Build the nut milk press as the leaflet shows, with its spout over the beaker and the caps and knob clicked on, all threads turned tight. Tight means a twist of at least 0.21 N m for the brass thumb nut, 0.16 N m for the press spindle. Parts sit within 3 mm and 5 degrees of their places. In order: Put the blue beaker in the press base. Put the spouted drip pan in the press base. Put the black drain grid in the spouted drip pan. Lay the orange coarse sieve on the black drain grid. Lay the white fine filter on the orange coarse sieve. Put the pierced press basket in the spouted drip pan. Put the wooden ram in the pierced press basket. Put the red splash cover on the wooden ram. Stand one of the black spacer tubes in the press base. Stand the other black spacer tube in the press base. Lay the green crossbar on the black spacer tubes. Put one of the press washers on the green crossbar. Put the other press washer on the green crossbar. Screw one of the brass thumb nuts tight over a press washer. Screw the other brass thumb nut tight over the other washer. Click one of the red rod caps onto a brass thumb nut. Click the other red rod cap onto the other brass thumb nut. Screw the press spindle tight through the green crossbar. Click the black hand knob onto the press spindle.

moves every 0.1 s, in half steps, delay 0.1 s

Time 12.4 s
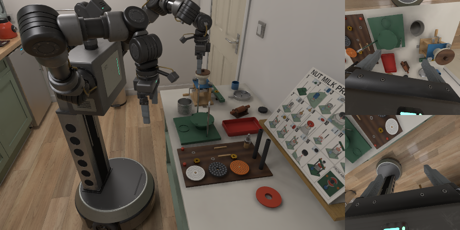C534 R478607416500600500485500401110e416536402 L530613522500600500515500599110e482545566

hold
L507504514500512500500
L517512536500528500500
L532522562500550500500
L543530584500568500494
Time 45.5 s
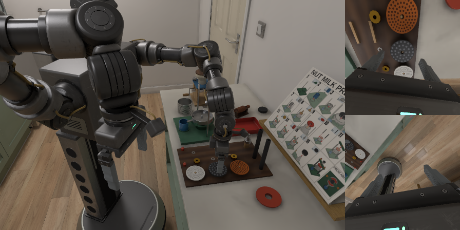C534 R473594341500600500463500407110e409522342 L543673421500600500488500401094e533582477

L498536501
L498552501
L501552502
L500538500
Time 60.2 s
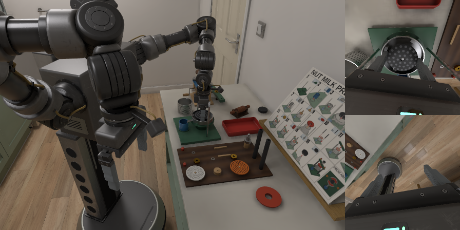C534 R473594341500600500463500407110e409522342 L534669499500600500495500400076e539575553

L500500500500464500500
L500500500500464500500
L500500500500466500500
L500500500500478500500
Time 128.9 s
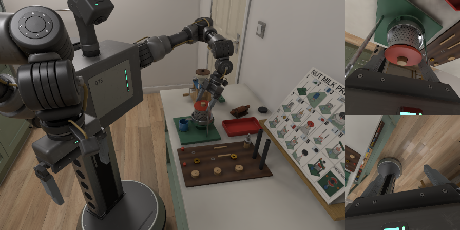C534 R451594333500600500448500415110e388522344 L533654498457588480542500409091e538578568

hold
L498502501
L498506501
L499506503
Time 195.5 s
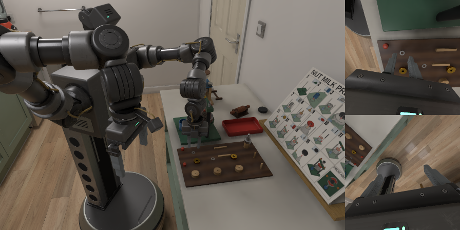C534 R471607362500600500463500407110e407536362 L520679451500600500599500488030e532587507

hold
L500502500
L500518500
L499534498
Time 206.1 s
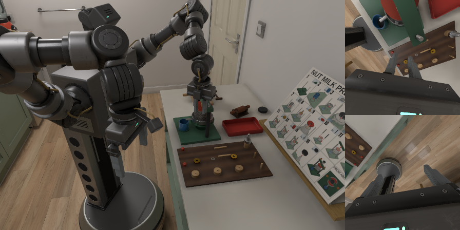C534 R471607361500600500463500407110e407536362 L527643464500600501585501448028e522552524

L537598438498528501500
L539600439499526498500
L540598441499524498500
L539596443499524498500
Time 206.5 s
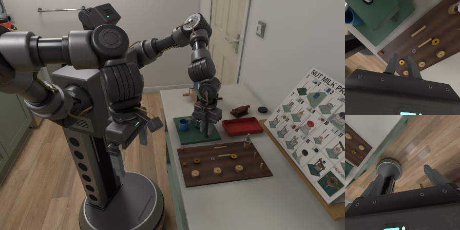C534 R471607362500600500463500407110e407536362 L533662451499600500574501432028e524565508

L534580455499522498500
L526562467499516498500
L516534483499508498500
hold
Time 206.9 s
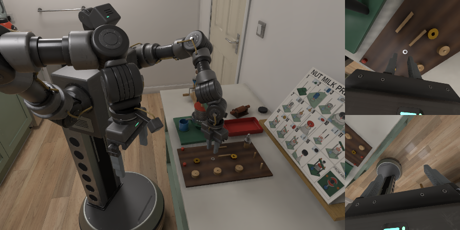C534 R471607361500600500463500407110e407536362 L540677442500600500563500422028e524579496

hold
hold
hold
L502516499e507522501
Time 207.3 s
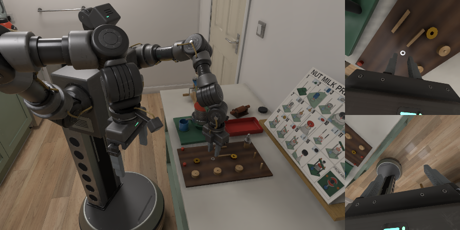C534 R470607362500600500463500407110e407536362 L541679441500600500562500422028e524580495

L501534497e513542500
L499542498
L500536500
L500524500
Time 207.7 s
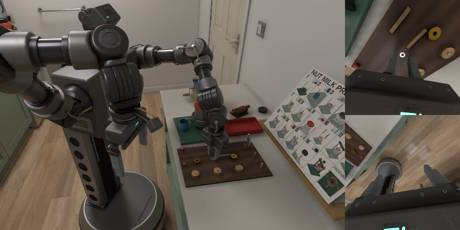C534 R471607362500600500463500407110e407536362 L541685440500600500562500422028e526587495

L500514500
L500506500498502501500
L501506502
L501504502
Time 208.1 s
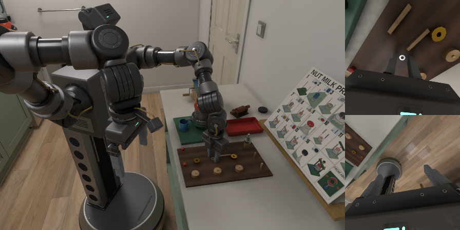C534 R470607362500600500463500407110e407536362 L541688440500600500562500421028e526589495

L498504501
hold
L498504501500500500503
L500504500500500500503
hold
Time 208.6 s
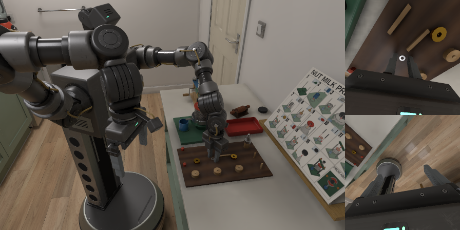C534 R470607362500600500463500407110e407536362 L541688441500600499562500421030e526589495

L498504501
hold
hold
L498504501500500500481
hold
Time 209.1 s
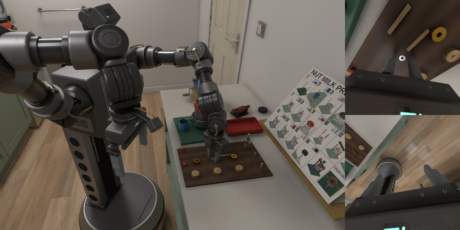C534 R470607362500600500463500407110e407536362 L541688441500600500562500421024e526589495

hold
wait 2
L502504499500500500497
hold
L500504500
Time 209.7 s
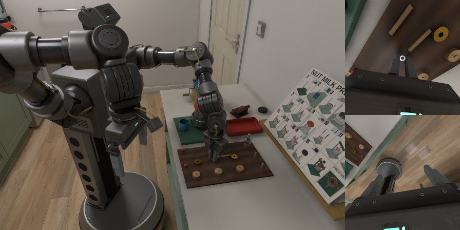C534 R470607362500600500463500407110e407536362 L541688441500600500562500421014e526589494

hold
L500500500
L499480503
L500454504
L499424516500498500500
L499406530
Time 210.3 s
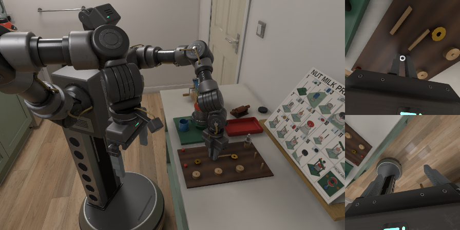C534 R471607361500600500463500407110e407536362 L541685441500600500562500421014e526586495

L499396538e498418550
L500394540
L497396539500498500500
L497396539
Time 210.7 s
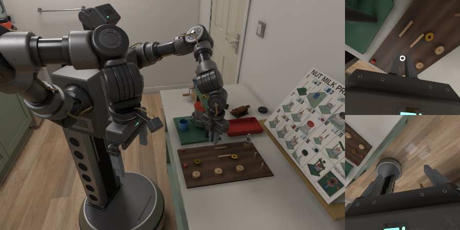C534 R471607362500600500463500407110e407536362 L540666447500600500562500422014e526572504

L499396543
L498400546501498502500
L497404553e478434555
L497410559e476436561
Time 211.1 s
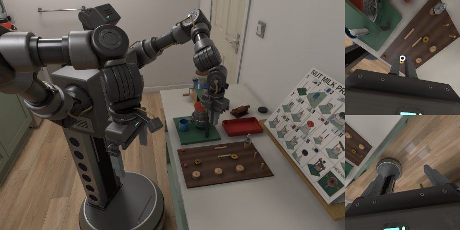C534 R471607362500600500463500407110e407536362 L540645455500600499563499423014e523558515

L497424572
L495440582500498500500
L495470578
L498490561
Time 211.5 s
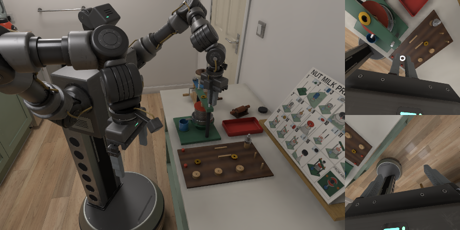C534 R470607361500600500463500407110e407536362 L539630469500600499564499423014e520548529

L500502536
hold
hold
hold
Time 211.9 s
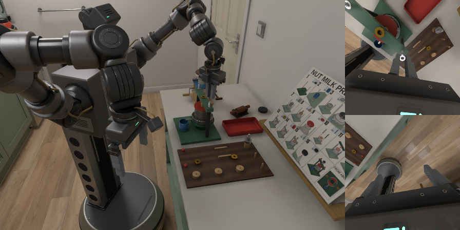C534 R471607362500600500463500407110e407536362 L538629477500600499564499423014e520547537

hold
L500502500
L500506500
L499510498
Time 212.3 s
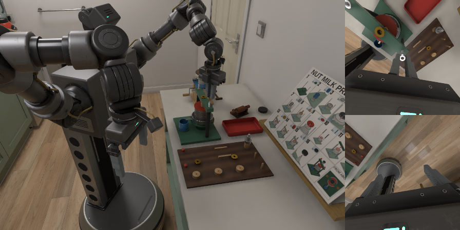C534 R471607362500600500463500407110e407536362 L538629477500600499564499423014e520547537

L497512499503500501500
L497514499
L499514498
L499512498
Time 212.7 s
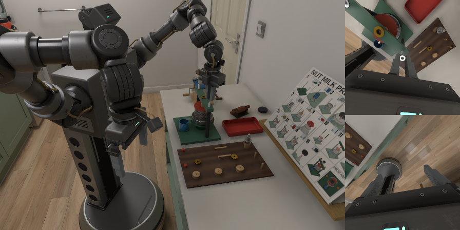C534 R471607362500600500463500407110e407536362 L538631477500600501564501423014e521548536

L500512500
L498512501
L498512501
L498514501
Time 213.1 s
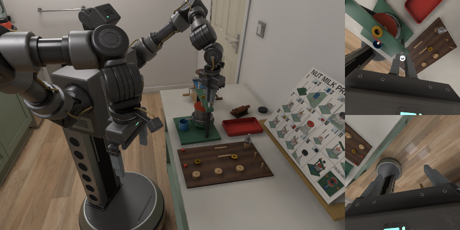C534 R471607362500600500463500407110e407536362 L538634476500600501564501423014e522549536

L500516500
L500496500
hold
hold
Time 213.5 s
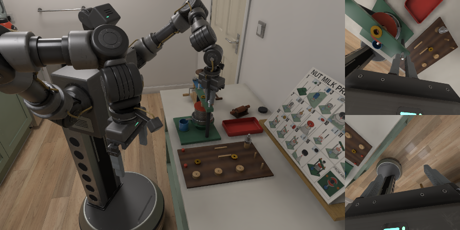C534 R471607362500600500463500407110e407536362 L538634476500600501564501423014e522550535

hold
hold
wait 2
L500502500
hold
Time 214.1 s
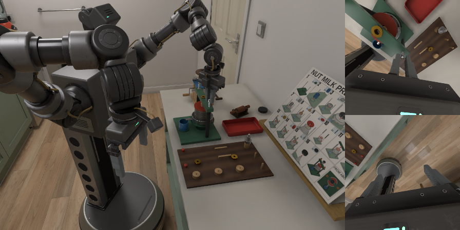C534 R471607362500600500463500407110e407536362 L538634476500600501564501423014e522550535

L501506502
L501508502
L500510500
L500512500
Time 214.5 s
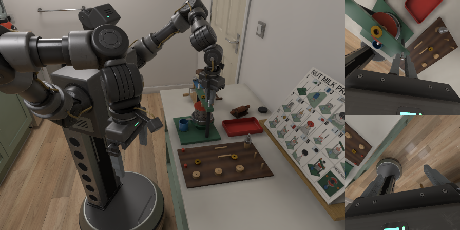C534 R470607362500600500463500407110e407536362 L538635476500600501564501423014e523550536

L500516500
L500518500
L501520502
L501516502
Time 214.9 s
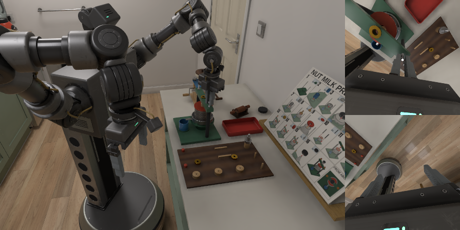C534 R470607362500600500463500407110e407536362 L538637476500600501564501423011e523551535

L500510500
hold
hold
hold
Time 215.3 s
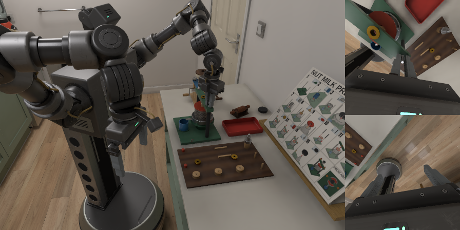C534 R470607362500600500463500407110e407536362 L538639476500600501564501423011e524553535

hold
hold
hold
hold
